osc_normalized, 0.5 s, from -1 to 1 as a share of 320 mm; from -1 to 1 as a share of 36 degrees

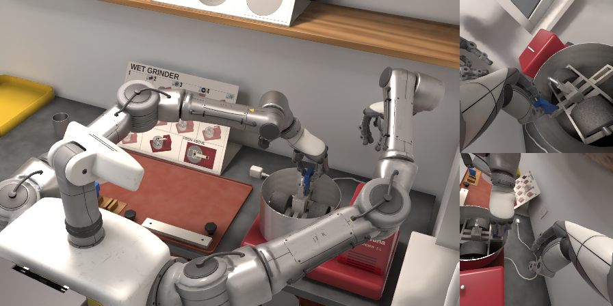R 776 -355 319, 0 0 -100, 53 85 0, 20, tips 16 33 134, 26 69 135, 7 69 135, -11 43 72. L 712 -211 205, 24 2 -97, -6 100 1, 9, tips 16 -35 134, 26 -60 135, 7 -60 135, -11 -47 60. Base. Camera -511 -596 1197, 72 37 -59, 46 -89 1

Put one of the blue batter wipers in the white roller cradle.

[0.000, 0.000, 0.000, 0.000, 0.000, 0.000, 0.62, 0.000, 0.000, 0.000, 0.000, 0.000, 0.000, 0.000, 0.000, 0.000, 0.000, 0.000, 0.000, 0.011, -0.003, -0.021, 0.008, 0.015, 0.000, 1.00, 0.000, 0.000, 0.000, 0.000, 0.000, 0.000, 0.000, 0.000, 0.000, 0.000, 0.000, 0.000, 0.000, 0.000, 0.000]
